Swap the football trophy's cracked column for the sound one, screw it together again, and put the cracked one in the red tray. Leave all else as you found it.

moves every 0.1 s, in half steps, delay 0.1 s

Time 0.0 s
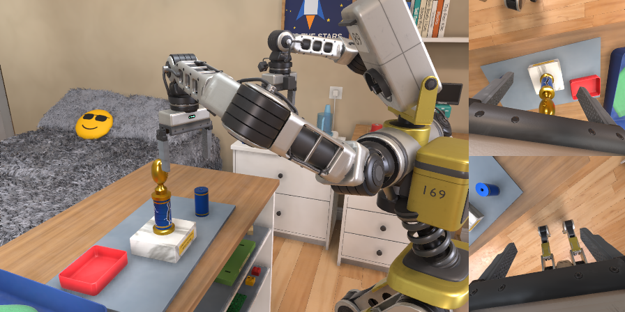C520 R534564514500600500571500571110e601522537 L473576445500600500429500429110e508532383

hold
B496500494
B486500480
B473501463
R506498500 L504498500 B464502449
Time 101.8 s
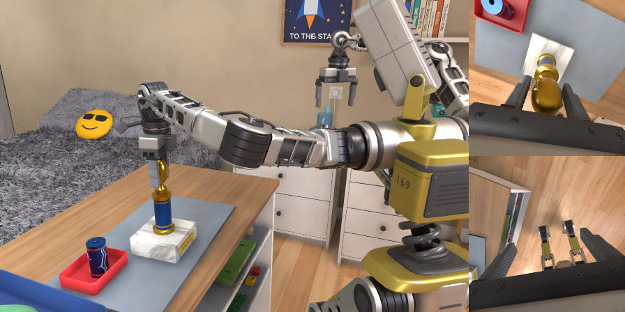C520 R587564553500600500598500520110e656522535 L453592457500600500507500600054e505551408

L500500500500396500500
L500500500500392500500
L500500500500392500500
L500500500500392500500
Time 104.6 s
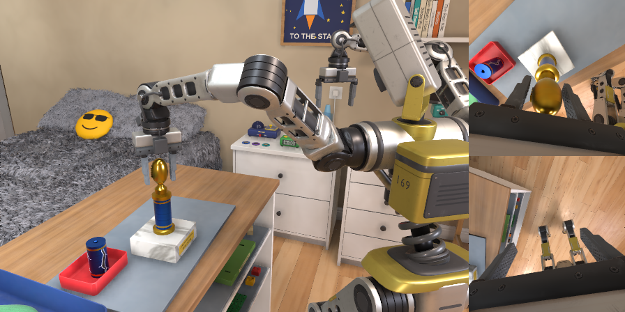C520 R587564553500600500598500520110e656522535 L453592457500600500592500540054e513525419

L500500500500502500460
L500500500500502500460
L500500500500500500490
L500500500500500500490
L500500500500500500490
hold
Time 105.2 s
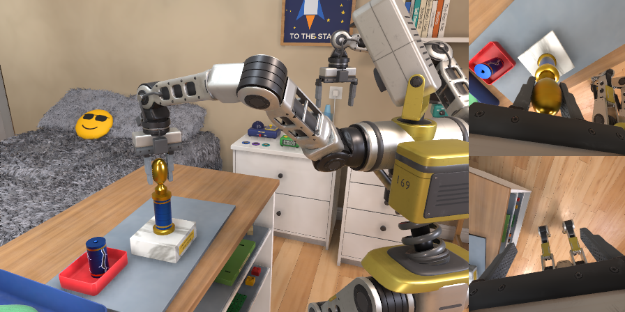C520 R587564553500600500598500520110e656522535 L453592457500600500592500539039e513525419

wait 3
L500500500500546500500
L500500500500592500500
L500500500500606500500
L500500500500606500500
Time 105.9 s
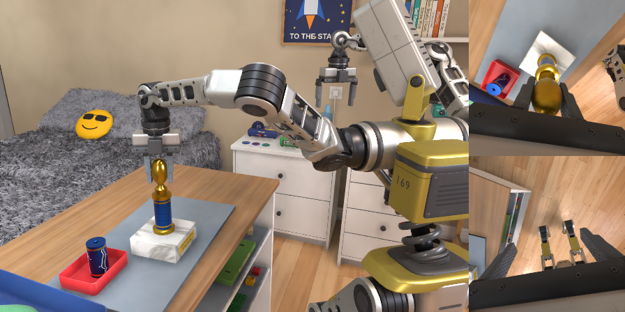C520 R587564553500600500598500520110e656522535 L453592457500600500600500496039e512528417

L500500500500608500500
L500500500500608500500
L500500500500608498500
L500502500500608498500
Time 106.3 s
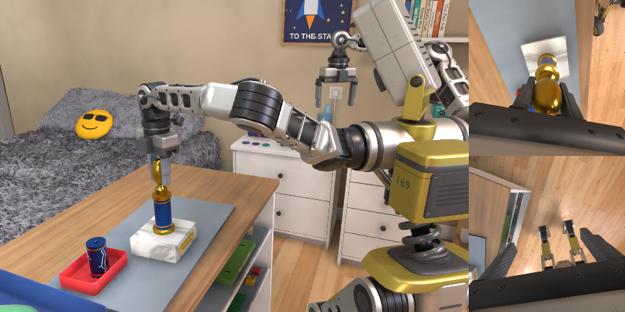C520 R587564553500600500598500520110e656522535 L453592457500600500558500418039e509537412

L500502500500608498500
L500502500500608498500
L500502500500608500500
L500502500500608500500e494516496
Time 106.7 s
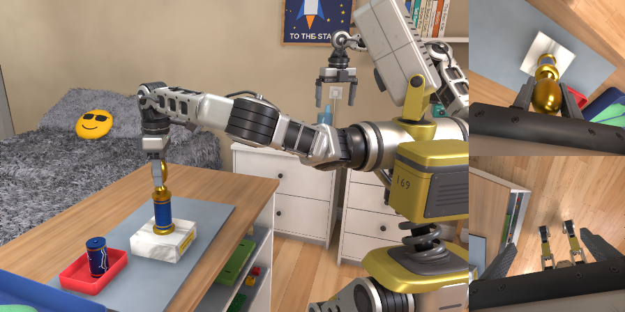C520 R587564553500600500598500520110e656522535 L453592457500600500490500401039e508542410

L500502500500608500500
L500502500500608500500
L500502500500608500500
L500502500500608500500
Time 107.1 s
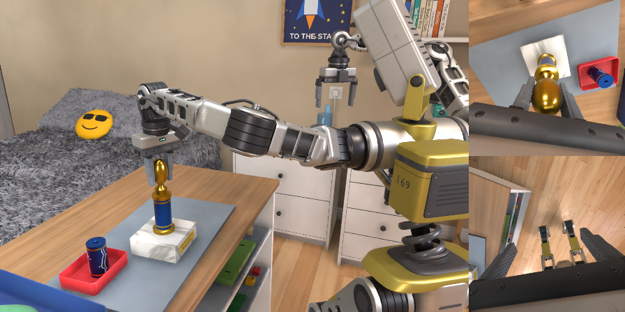C520 R587564553500600500598500520110e656522535 L453592457500600500414500448039e506547409

L500502500500608500500
L500502500500608500500
L500502500500608500500
L500502500500608500500
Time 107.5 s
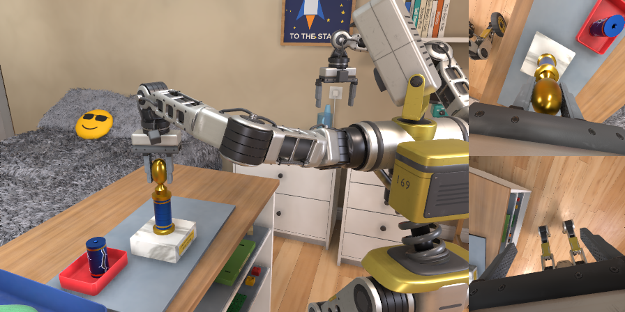C520 R587564553500600500598500520110e656522535 L453592457500600500401500517039e505550408

L500502500500608500500
L500502500500608500500e502494500
L500502500500608500500
L500502500500608500500
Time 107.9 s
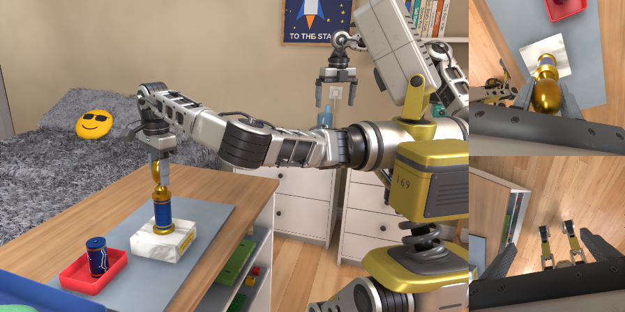C520 R587564553500600500598500520110e656522535 L453592457500600500445500584039e505552408

L500502500500608500500
L500502500500600500514
L500502500500562500500
L500500500500522500500
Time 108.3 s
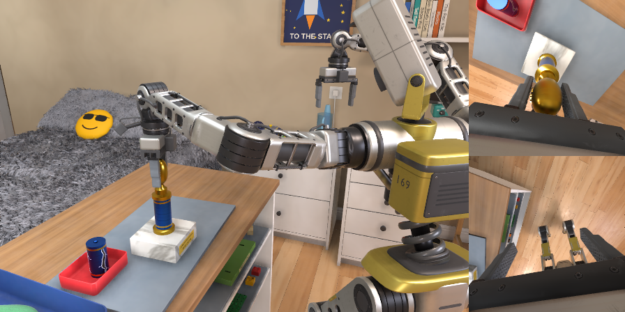C520 R587564553500600500598500520110e656522535 L453593457500600500519500598053e504554408

L500498502500504500500
L500500502500492500500
L500500500500454500500e512468500
L500500498500414500500
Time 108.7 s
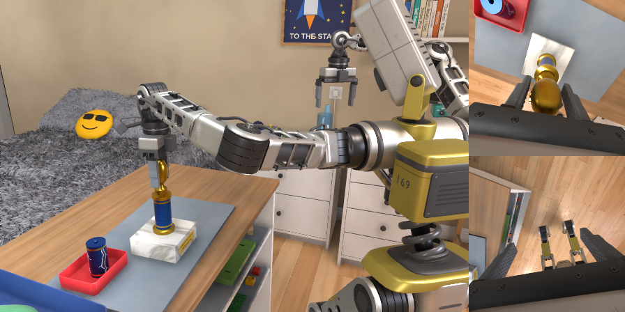C520 R587564553500600500598500520110e656522535 L453593457500600500507500600053e505551409

L500498500500396500500
L500500500500392500500
L500500500500392500500
L500500500500392502500e508474504
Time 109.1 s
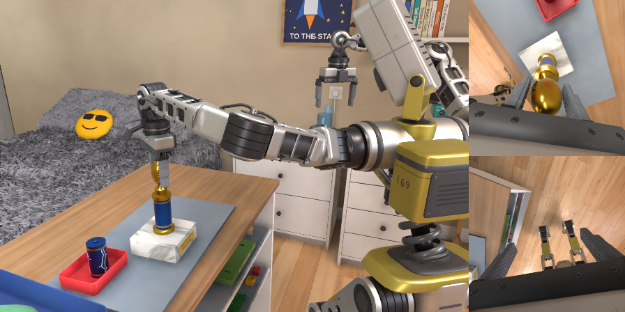C520 R587564553500600500598500520110e656522535 L453593457500600500441500581053e506548409

L500500500500392500500
L500500500500392500500
L500500500500392500500e504488504
L500500500500392500500
